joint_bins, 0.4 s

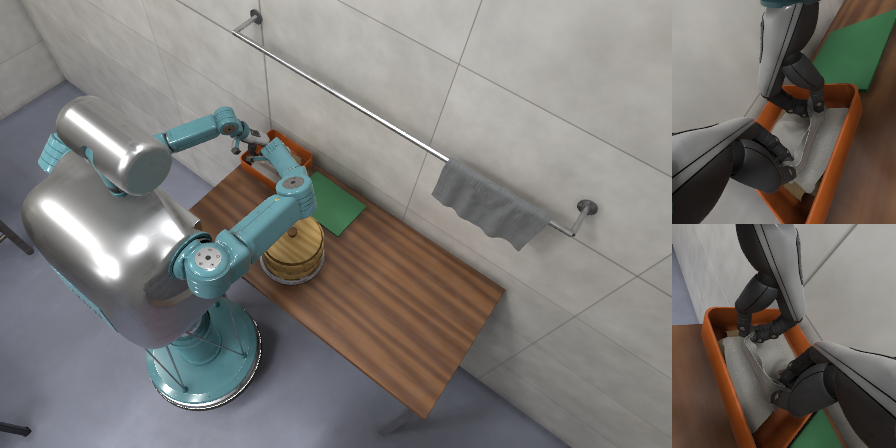R joints 85 4 -114 64 65 -41 52, 557 17 51, -11 -6 -99, 89 43 -12, 0, tips 16 41 123, 22 53 125, 4 50 124. L joints 42 16 -38 80 30 -72 7, 552 118 51, -11 5 -99, -89 44 12, 0, tips 15 -43 123, 21 -55 125, 4 -54 123. Torso joints 365. Base. Camera -142 -664 1372, 43 26 -87, 61 -79 6

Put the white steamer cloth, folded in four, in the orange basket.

128 128 128 128 128 128 128 17 126 110 134 129 143 132 127 139 131 128 128 128 128 128 128 128 18 126 146 134 128 115 133 128 122 130 128 128 128 128
